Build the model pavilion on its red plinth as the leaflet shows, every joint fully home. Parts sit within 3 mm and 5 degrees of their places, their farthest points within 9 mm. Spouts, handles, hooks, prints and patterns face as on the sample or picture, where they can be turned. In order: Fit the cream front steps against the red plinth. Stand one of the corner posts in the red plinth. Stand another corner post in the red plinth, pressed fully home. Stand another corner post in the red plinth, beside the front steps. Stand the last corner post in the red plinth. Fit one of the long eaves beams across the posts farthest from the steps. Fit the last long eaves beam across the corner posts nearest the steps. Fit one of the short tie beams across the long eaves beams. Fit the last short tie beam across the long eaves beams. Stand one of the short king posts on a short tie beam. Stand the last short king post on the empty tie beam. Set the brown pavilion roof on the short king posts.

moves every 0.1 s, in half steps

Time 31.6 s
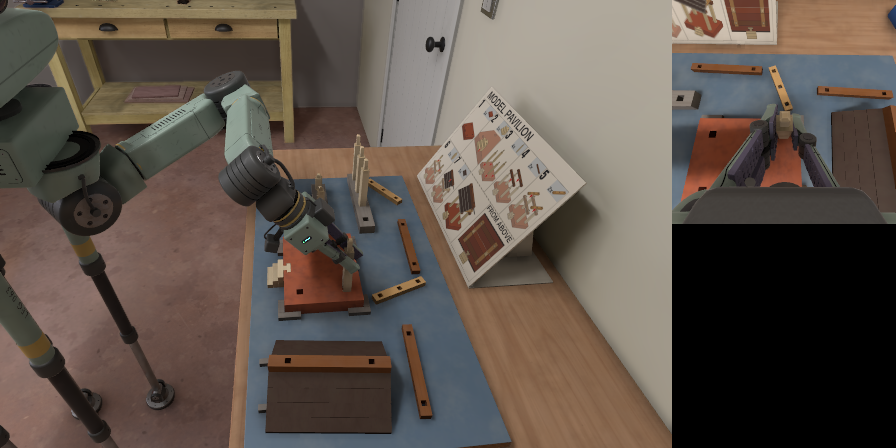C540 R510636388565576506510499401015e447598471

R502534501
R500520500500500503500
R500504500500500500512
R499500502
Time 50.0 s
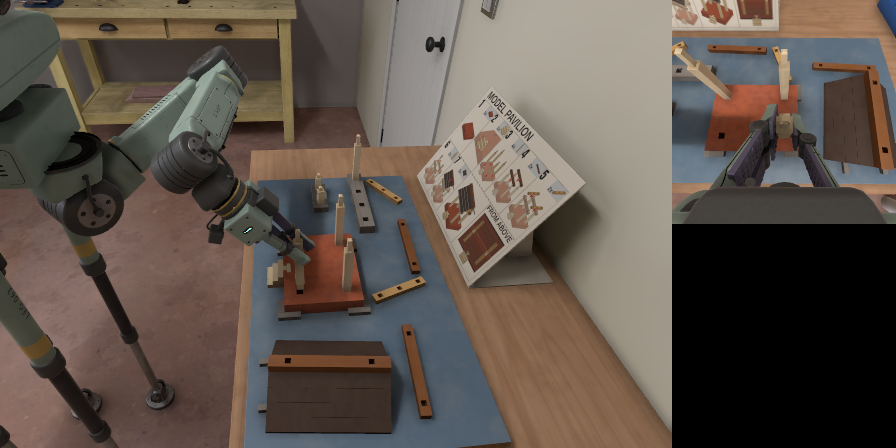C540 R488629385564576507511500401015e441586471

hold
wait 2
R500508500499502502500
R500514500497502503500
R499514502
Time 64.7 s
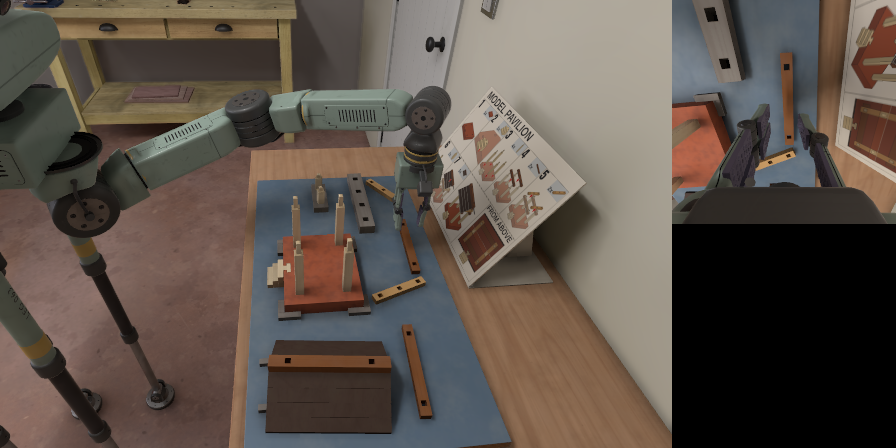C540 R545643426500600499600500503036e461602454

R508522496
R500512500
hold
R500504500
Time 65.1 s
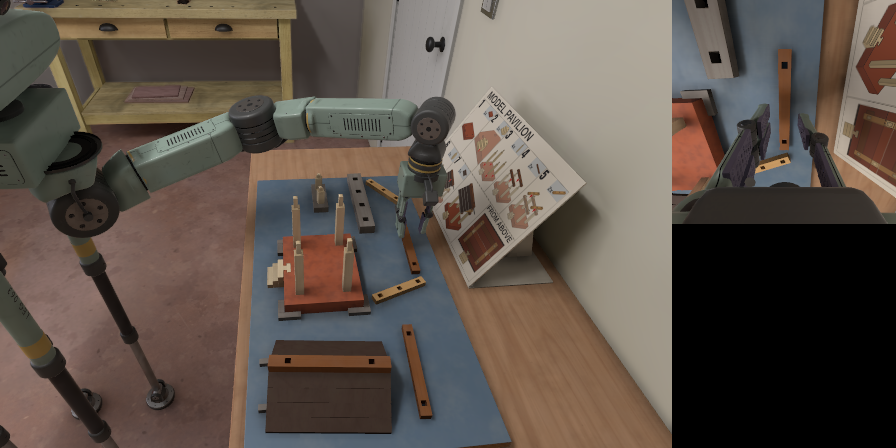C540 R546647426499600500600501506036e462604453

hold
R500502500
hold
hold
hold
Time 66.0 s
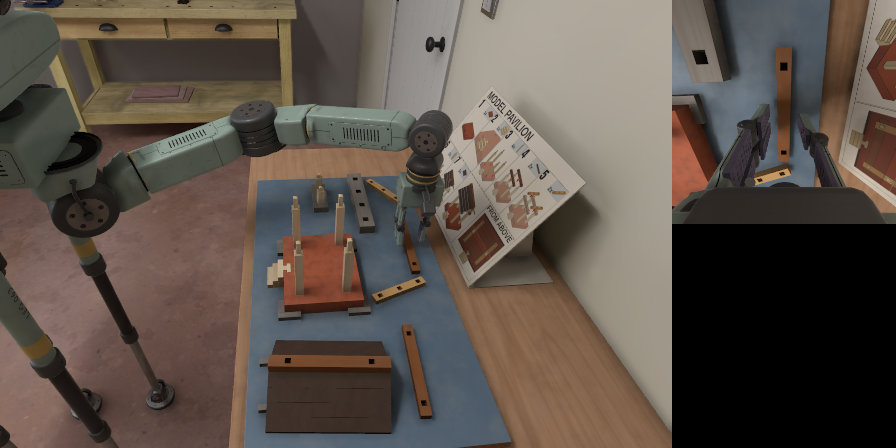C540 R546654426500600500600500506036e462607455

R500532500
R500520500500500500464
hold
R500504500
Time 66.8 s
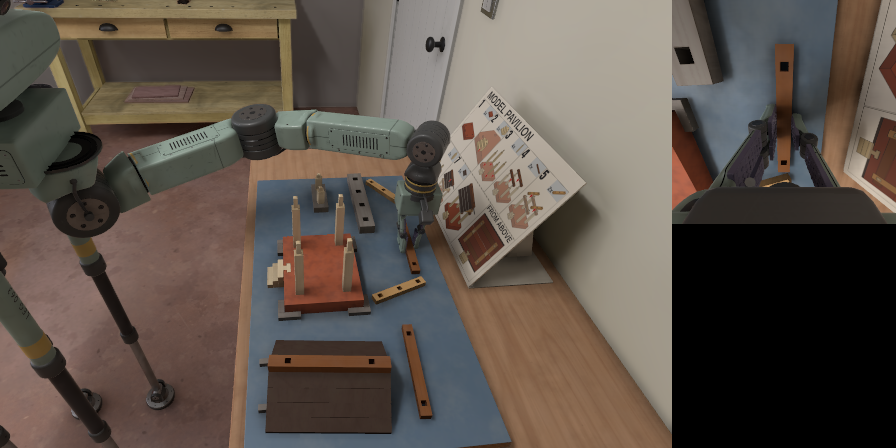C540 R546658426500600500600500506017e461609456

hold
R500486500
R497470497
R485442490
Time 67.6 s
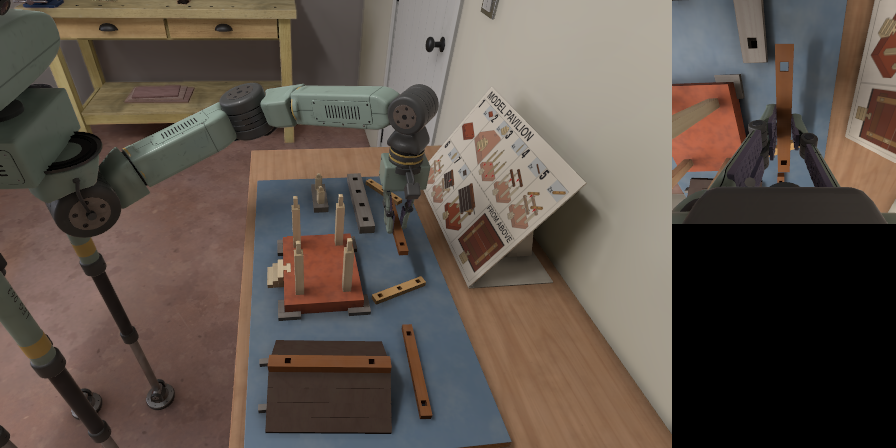C540 R533637419501600500600499507017e457600460

R425424456
R425426456
R426426454497498503500
R425430453499496502500
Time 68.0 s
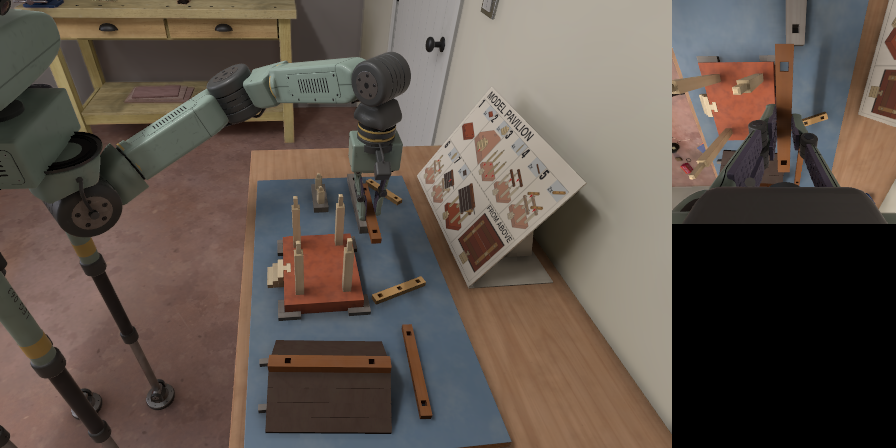C540 R518621410501600500600499509017e451591463

R428442458
R444464467500498503500
R468488482
R488504493
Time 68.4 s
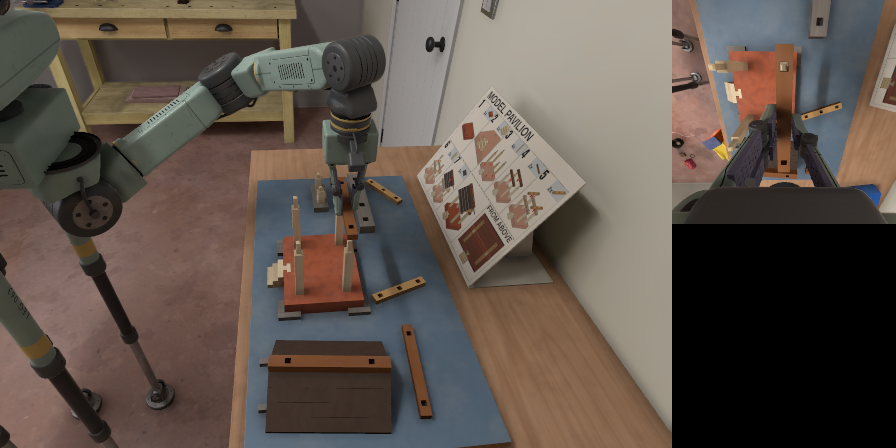C540 R508615404501600500599499511017e448586463

R498508499
R500508500
R500506500
R500504500
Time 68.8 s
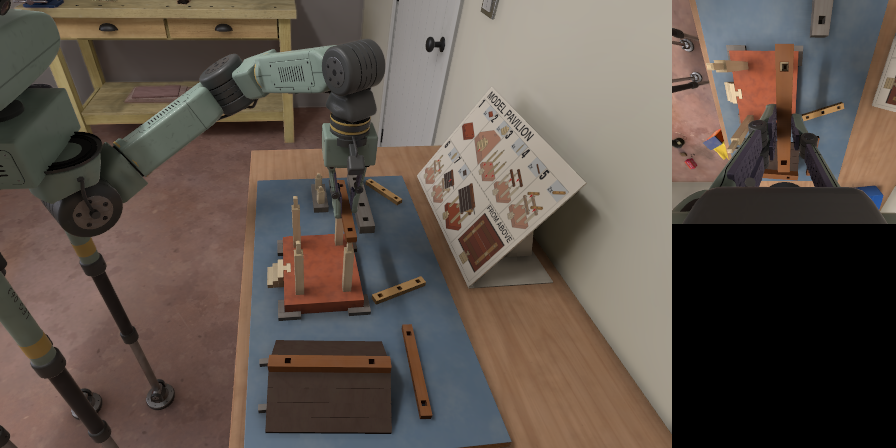C540 R508616404500600500599500511017e448587464

hold
hold
hold
R500506500
R501512498
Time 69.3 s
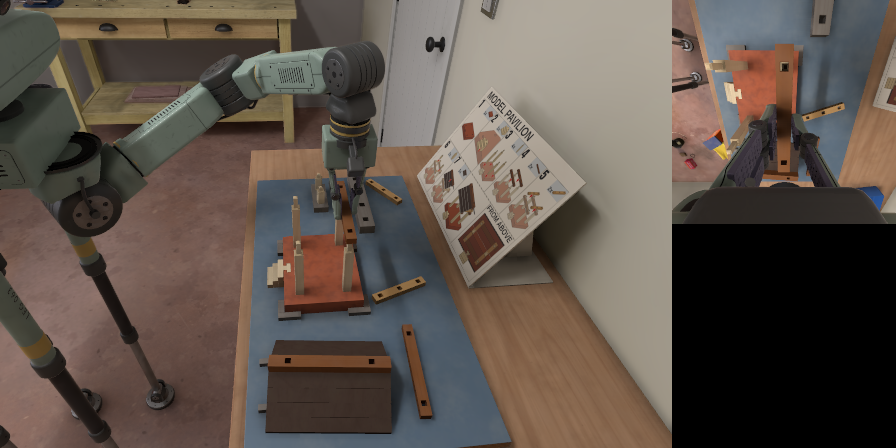C540 R508617404500600500599500511017e448588464

R503514500
R502514501
R500518500
R500526500
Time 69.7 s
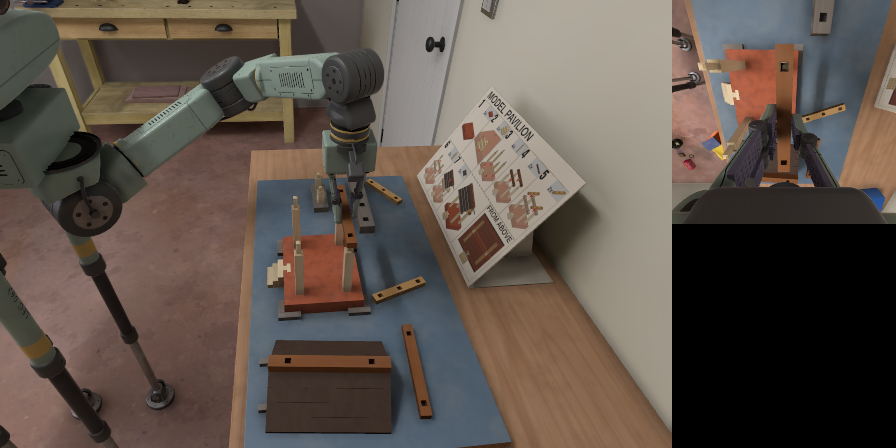C540 R508619404501600500599499511018e448589465

R501536498
R502542501
R500542500
R502540501
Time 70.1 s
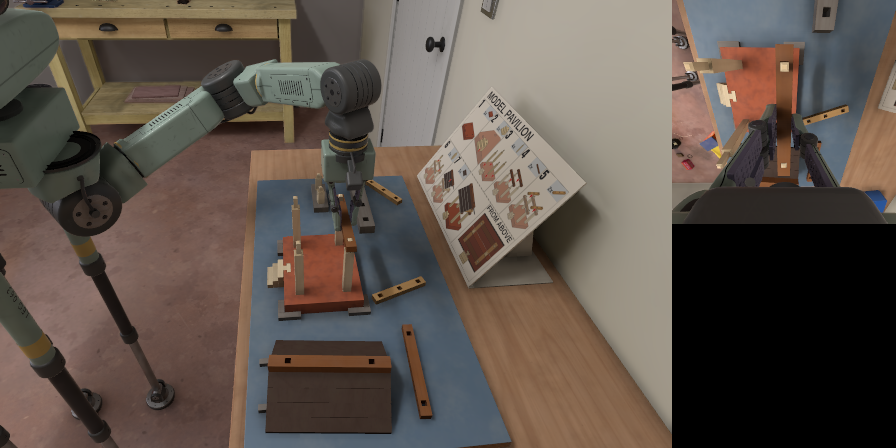C540 R508623404502600499599498511017e448591466

R503544500
R503548500
hold
hold
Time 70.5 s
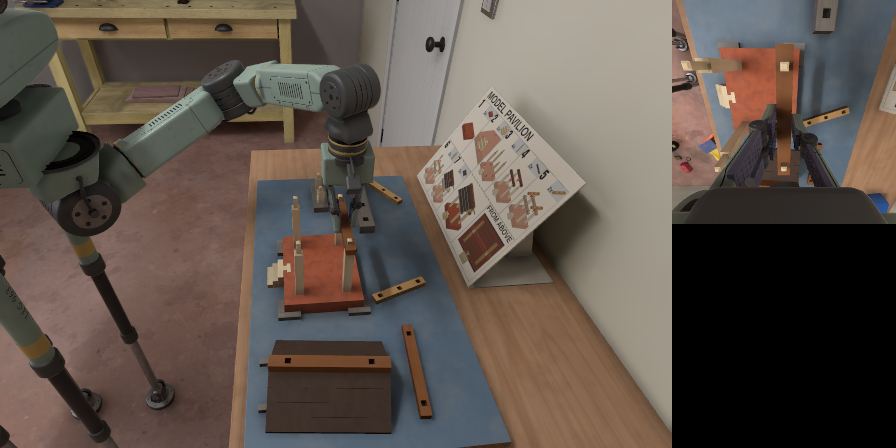C540 R508624404502600501599498511017e449591466

hold
R502522501499500502500
R500506500500500500512
R500502500
R500500500
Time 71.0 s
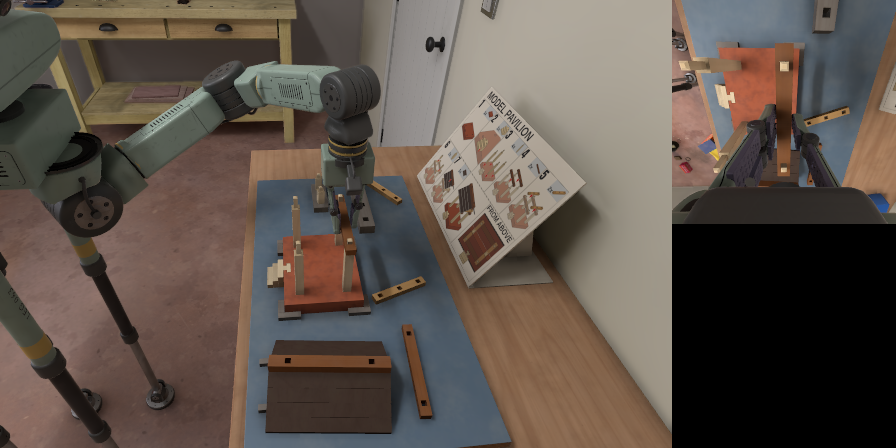C540 R508625404502600501599498511023e448591466

hold
R500496497
R502486488
R502474478
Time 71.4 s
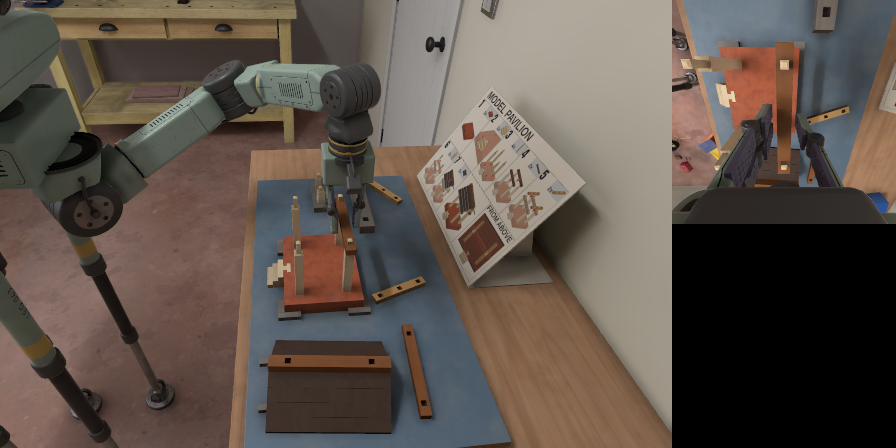C540 R508623403502600501599498511029e449590466

R503472469499500502500
R504480464499500502471
R506492468499500502500
R502500478
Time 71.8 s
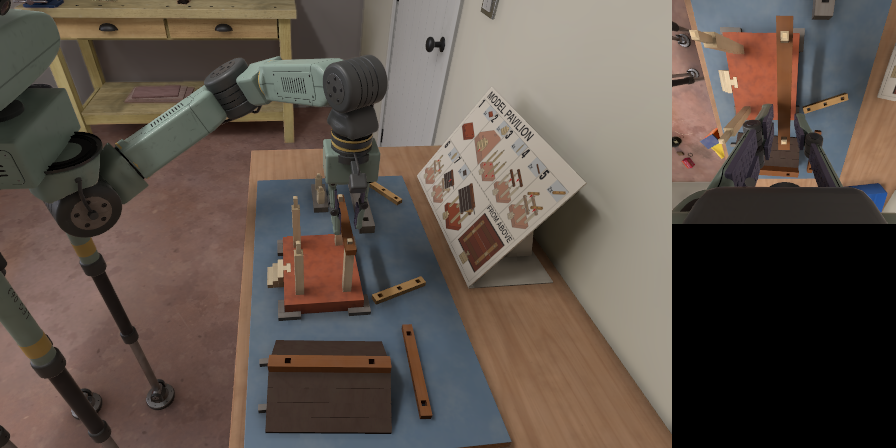C540 R509619396501600500599499511024e452588460

R501502490
hold
hold
hold
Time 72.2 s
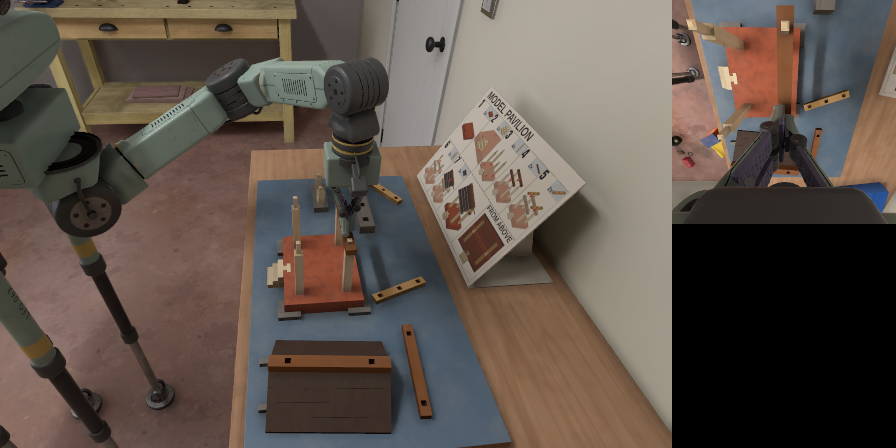C540 R509619395501600500599499511000e452588459

hold
hold
R502508501
R502514501500500503500
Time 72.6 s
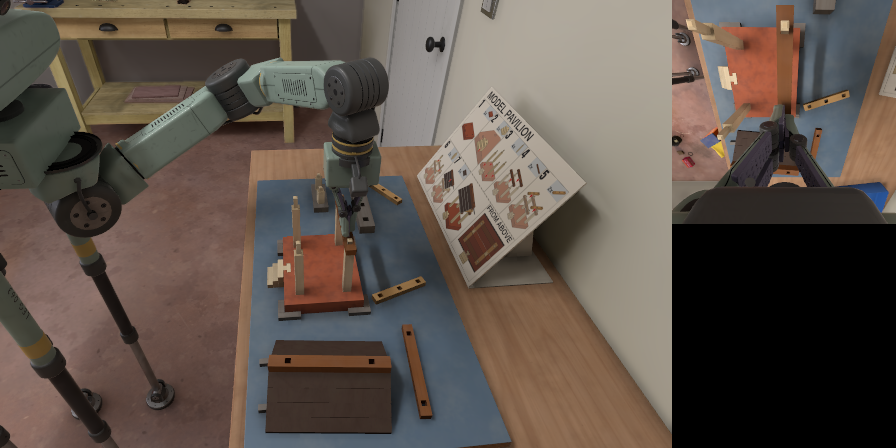C540 R509620395501600500599499511000e452588459

R502516501
R501516498
R500518500
R503528500
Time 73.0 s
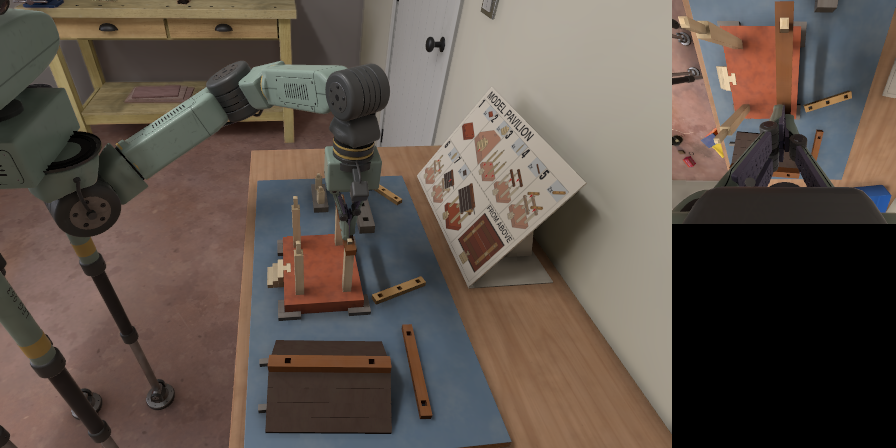C540 R509621395500600499599500511000e453589460

R503538500
R503544500
hold
R502538501
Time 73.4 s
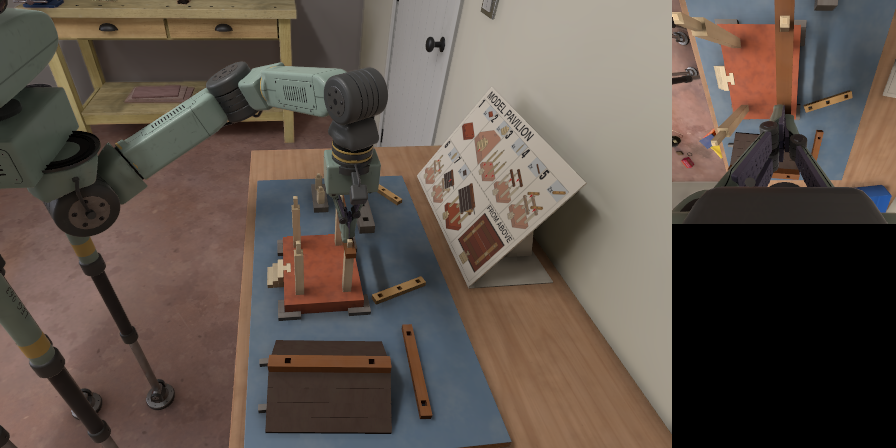C540 R509623395501600500599499511000e453590460

hold
hold
R502520501
R502504501499500502500
R500494500500500500500
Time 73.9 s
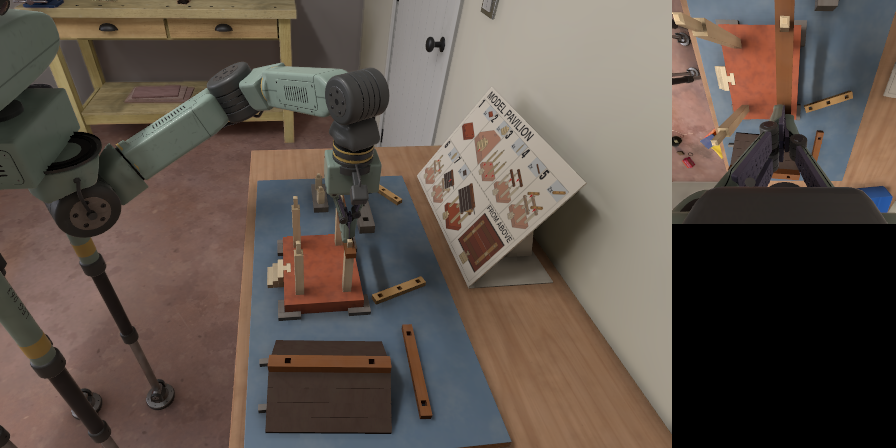C540 R509623395500600500599500511000e453589460

R500486500
R498486499
hold
hold
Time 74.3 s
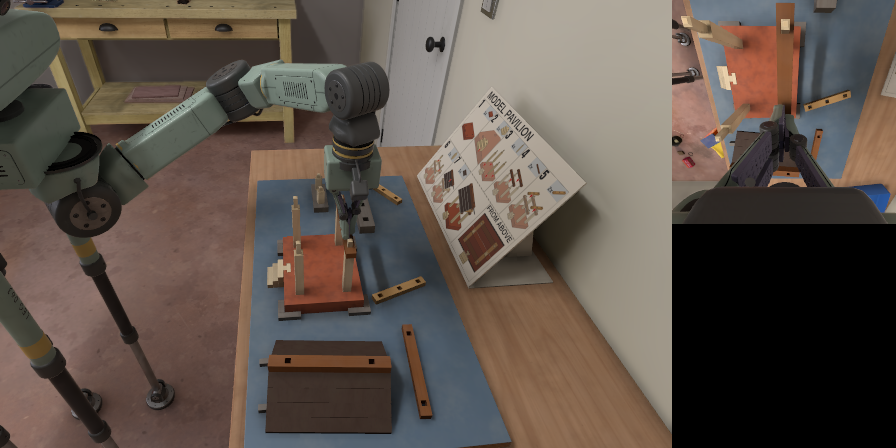C540 R509621394500600500599500511000e452588459

hold
R501486498
R504474495
R518470476
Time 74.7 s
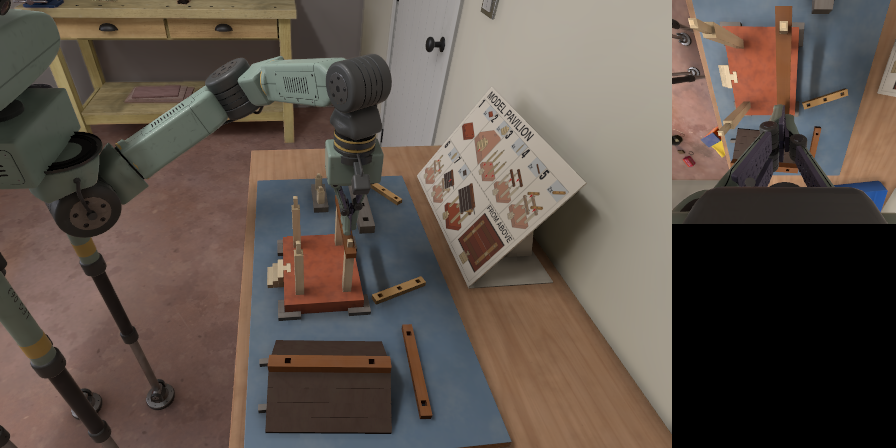C540 R509617394500600500599500511000e453587458

R531474453500502500536
R546486429500504500500
R555500418500504500500
R558518415500504500500
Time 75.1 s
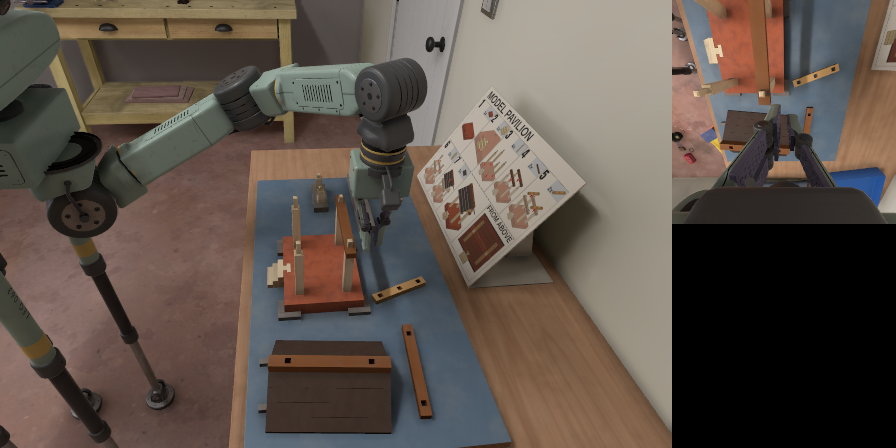C540 R520615378499600500600501509013e460585442

R558534415
R554552420500502497500
R550568424500504497500
R549576429
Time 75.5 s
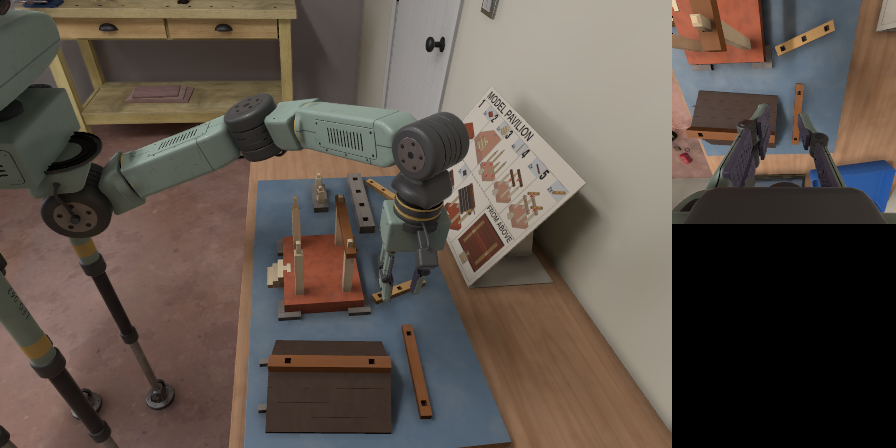C540 R530626362499600500600501506036e468590424

R548578433
R541582441500502497500
R532582452
R519562471498502499500
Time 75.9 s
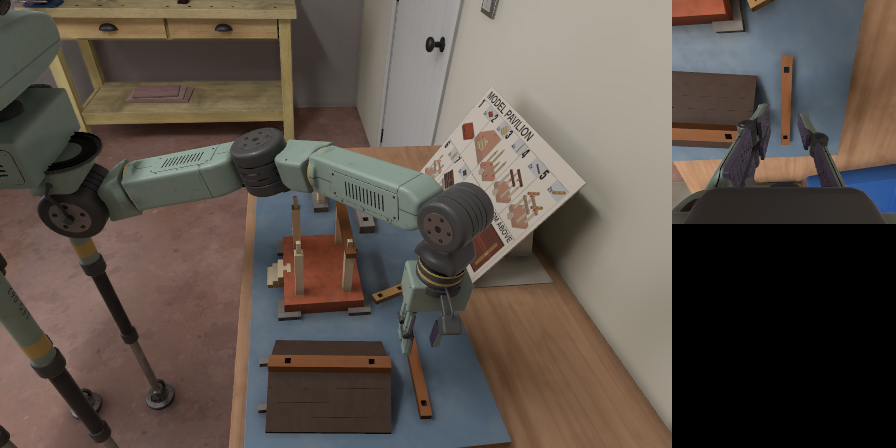C540 R538643350500600500600500505036e472599409

R509540489
R503522500
hold
R500504500
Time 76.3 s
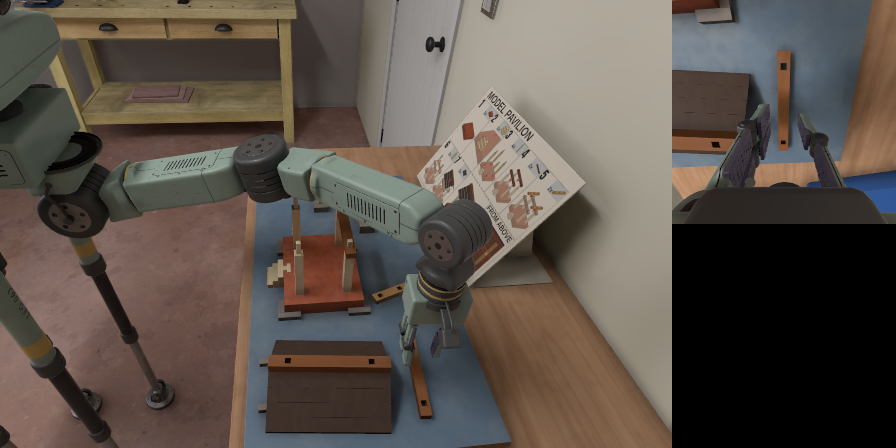C540 R539647350500600500600500505036e472602409

hold
R500502500
hold
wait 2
R498518499
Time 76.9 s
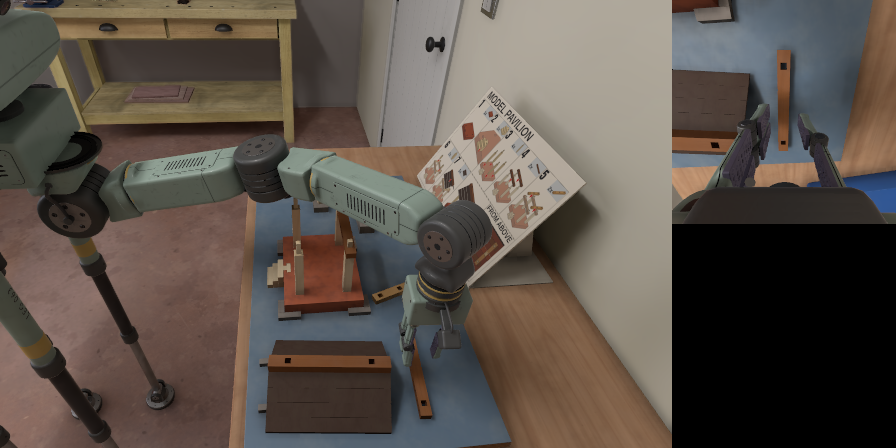C540 R539647350500600500600500505036e472602409

R498536499
R500548500
R500544500
R500532500
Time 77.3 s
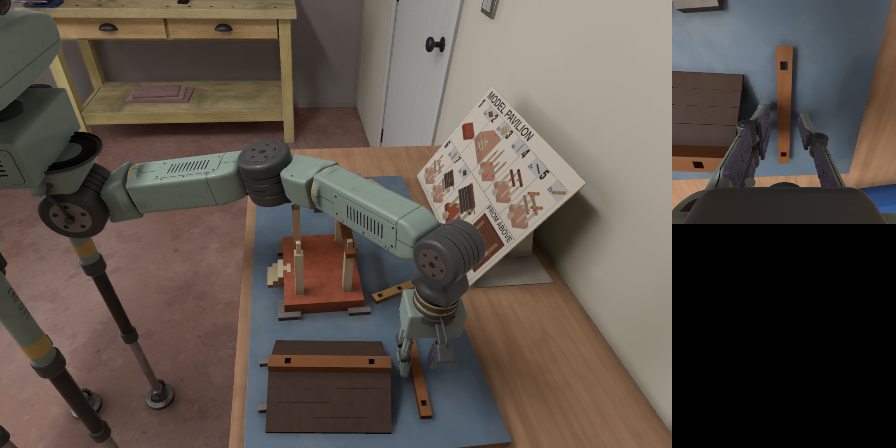C540 R539656349500600500600500505036e473606411

R500518500501500498464
R500510500
R500504500500500500500
hold
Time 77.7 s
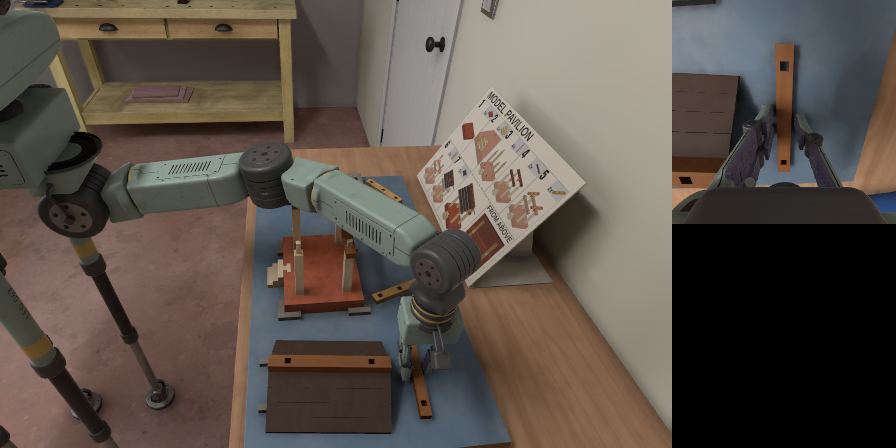C540 R539658349500600500600500505023e473607412

hold
hold
hold
hold
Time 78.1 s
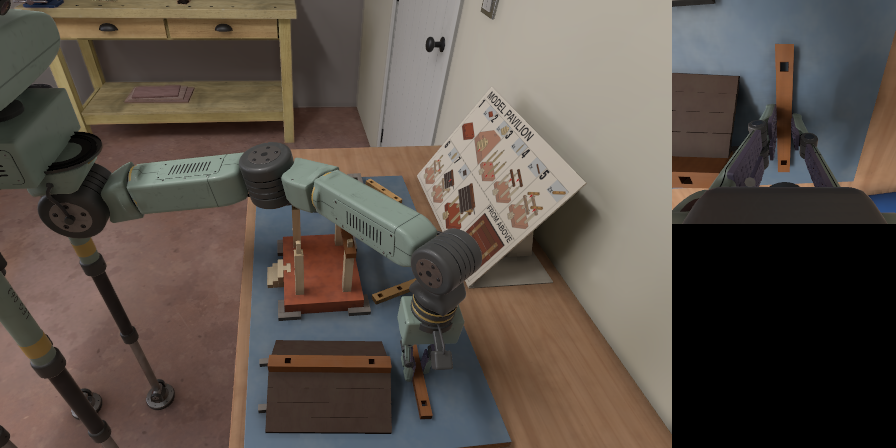C540 R538658349500600500600500505017e473607411

R500488500
R500470503
R495442512
R488422527
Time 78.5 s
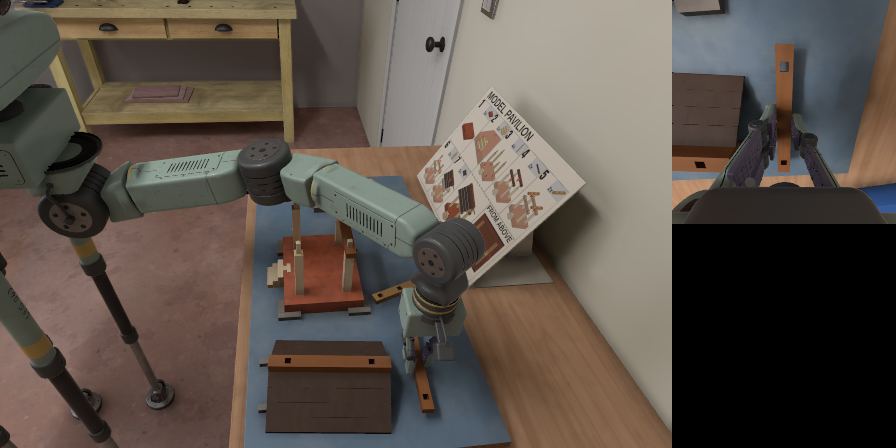C540 R538652350500600500600500505017e473604412

R477416546
R466420563502498501500
R457424571
R450426570500498503500
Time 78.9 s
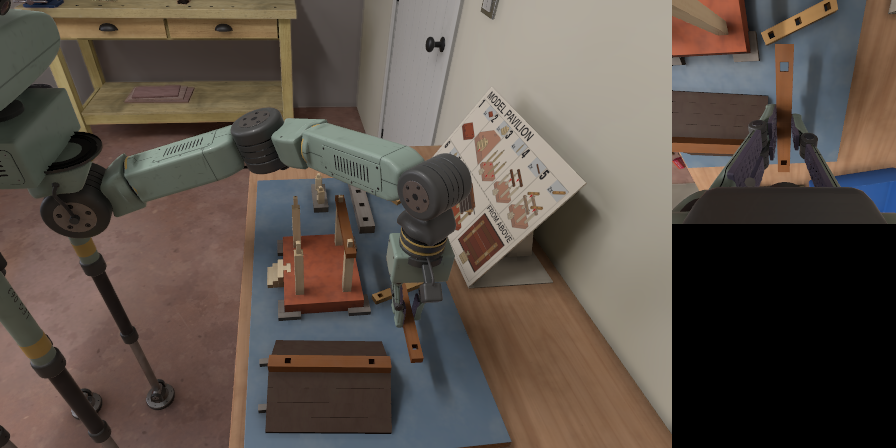C540 R532635362501600500600499505017e469595425

R443426565
R439426561500498503500
R434426557
R430430556
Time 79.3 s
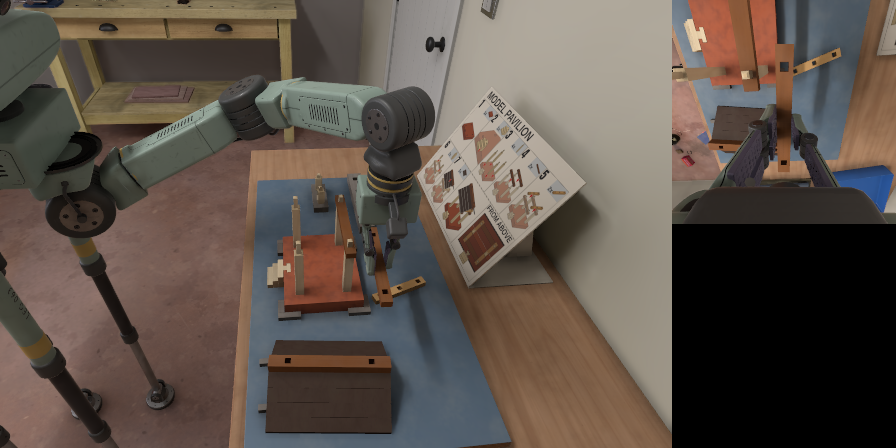C540 R519619376501600500600499507017e462586440

R424446557500498503500e459480568
R416464560
R413486563500498503500
R409502565500498503500
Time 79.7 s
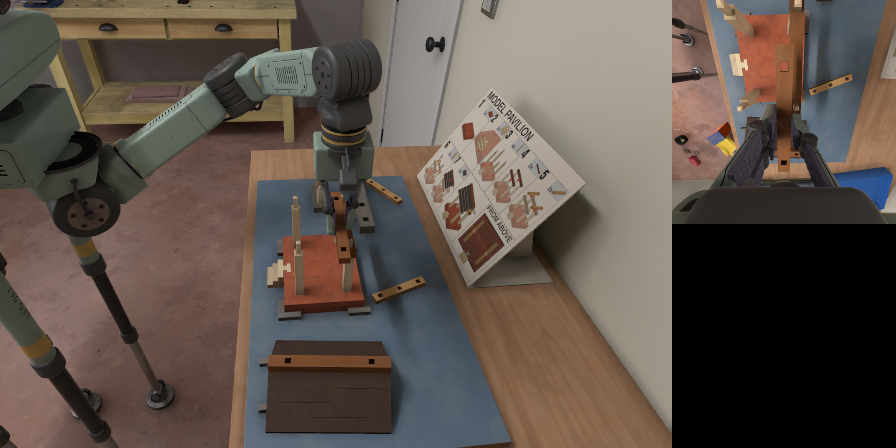C540 R502610388501600500600499508017e452583455

R412512565500498503500
R423518561500498503500
R450520542500498503500
R472520524
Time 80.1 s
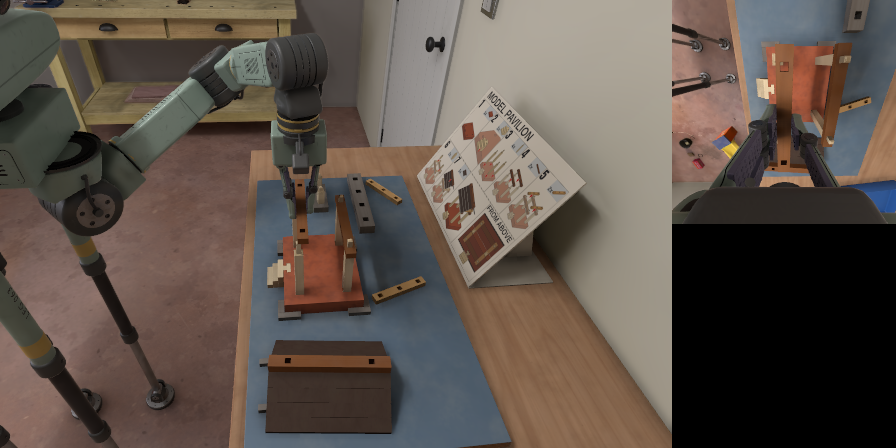C540 R487614400500600500600500509017e441586471

R490514509
R497508503
R500504500
R500504500
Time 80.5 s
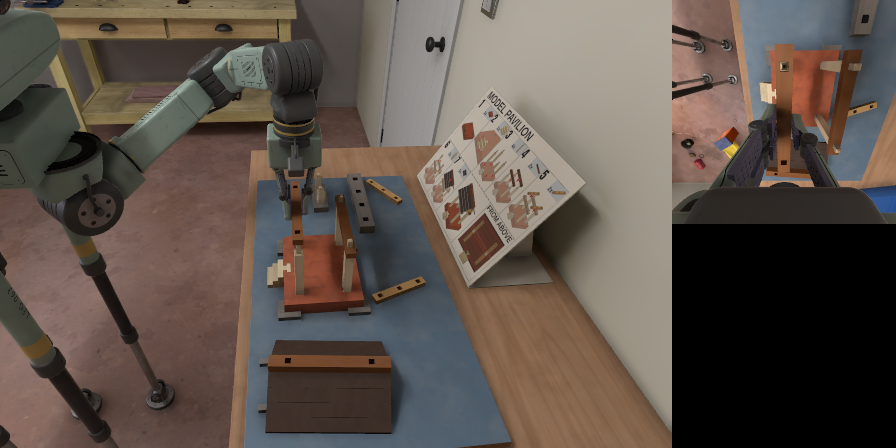C540 R486616401499600500600500509017e440587472

R500504500
hold
hold
hold
R500506500
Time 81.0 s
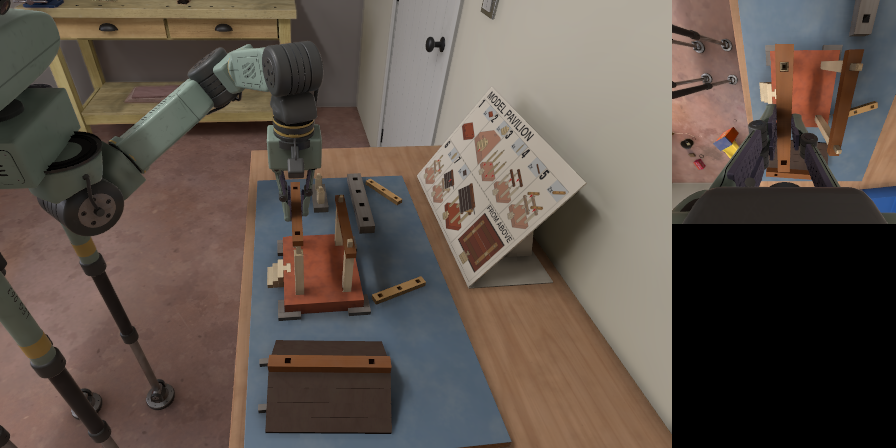C540 R486616401500600500600500510017e440587472

R500512500500498500500
R500514500
R500514500
R500520500
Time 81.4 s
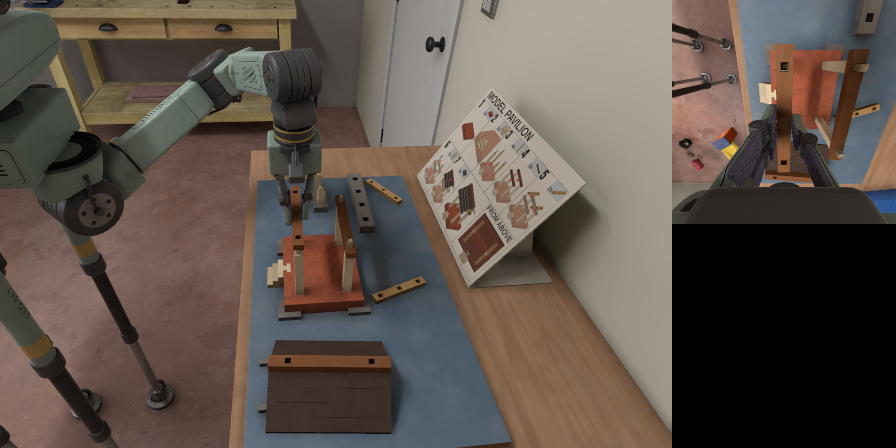C540 R486619401500600500599500510017e440588473

R500526500
R500534500
R503540500
R502540501
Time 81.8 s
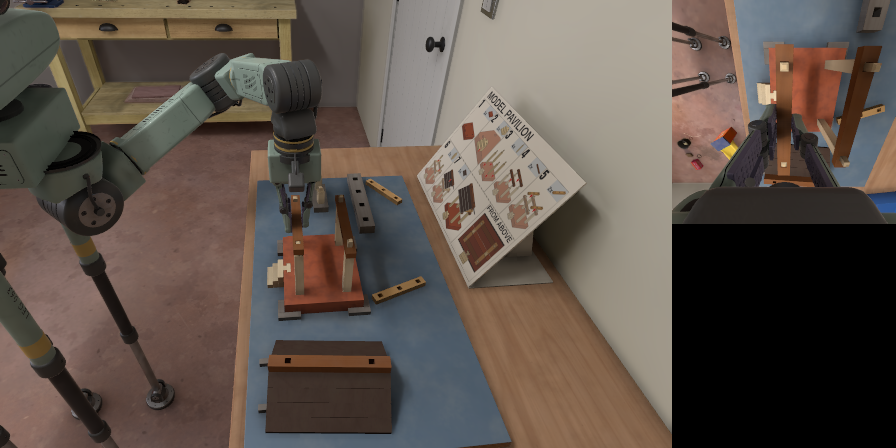C540 R486623401500600499599500511017e440591474

R500540500
R502542501
R502538501
hold
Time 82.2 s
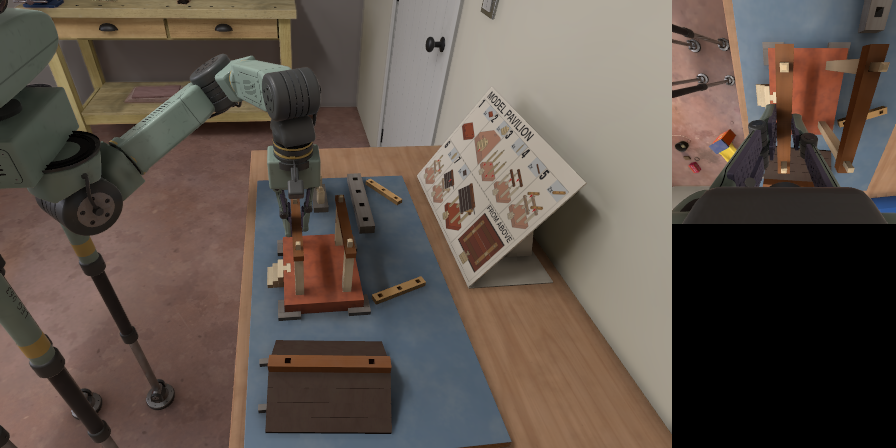C540 R485625401501600501599499510017e441591474

R503536503499500502500
hold
hold
R502518501
R500504500500500500512
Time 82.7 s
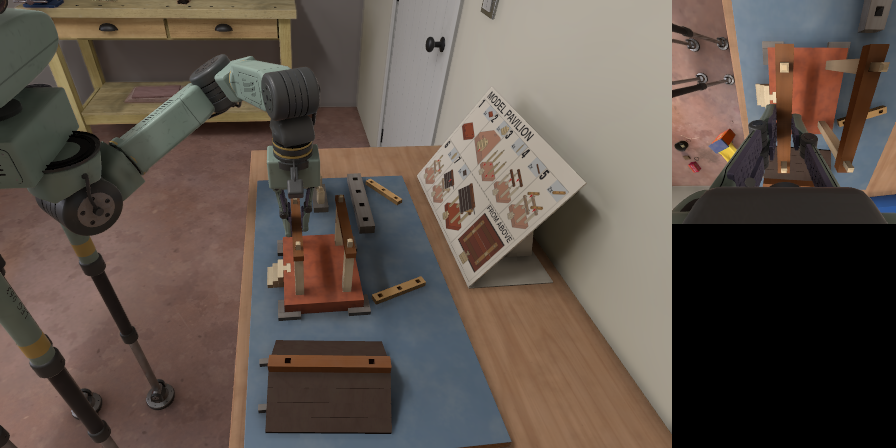C540 R485625401501600500599499510017e441591474

R500500500
hold
R500498500
hold
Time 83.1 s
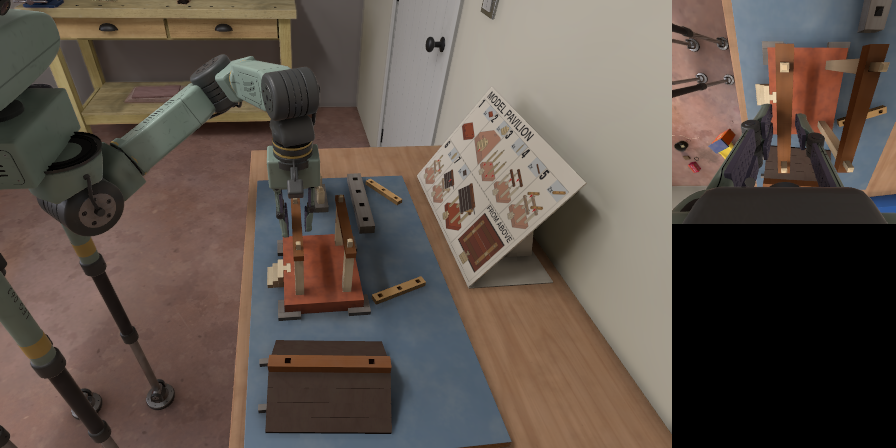C540 R485625401501600500599499510029e440591474

hold
hold
hold
R501490498
R506476499500504500500
